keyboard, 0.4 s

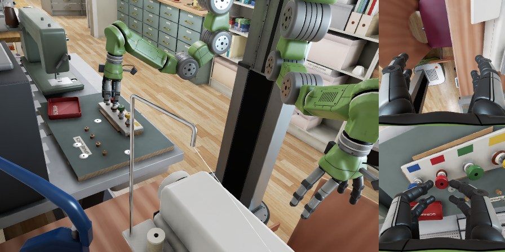R -261 519 1012, -14 99 -5, 36 0 -93, 30, tips 19 -23 146, 18 23 147, -18 23 146, -18 -23 146. L 366 443 458, 0 100 0, -93 0 -38, 126, tips 18 74 147, 18 -74 147, -18 -74 147, -18 74 147. Base. Camera 625, 6 52 85, 99 -12 0

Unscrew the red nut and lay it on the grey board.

R> d2 w14 e47 x1
